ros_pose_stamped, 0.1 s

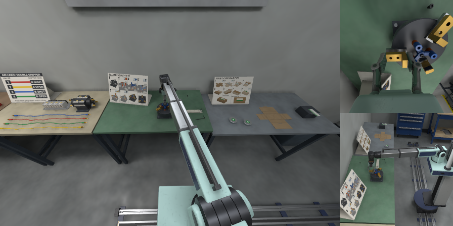R 873 202 110, 0 0 -100, -100 0 0, 50. Base. Head -1 47. Camera 35 169 821, 68 -1 -73, -2 -100 0
pose: {position: {x: 0.8729, y: 0.2025, z: 0.1099}, orientation: {x: 0.707, y: -0.707, z: -0.001, w: 0.000}}
gripper: {position: 0.0497}
base: {forward: 0.0000, left: 0.0000, turn_left: 0.000}
head: {pan: -0.016, tilt: 0.817}

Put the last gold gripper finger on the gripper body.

pose: {position: {x: 0.8729, y: 0.2025, z: 0.1079}, orientation: {x: 0.707, y: -0.707, z: -0.001, w: 0.000}}
gripper: {position: 0.0420}
base: {forward: 0.0000, left: -0.0001, turn_left: 0.000}
head: {pan: -0.014, tilt: 0.816}
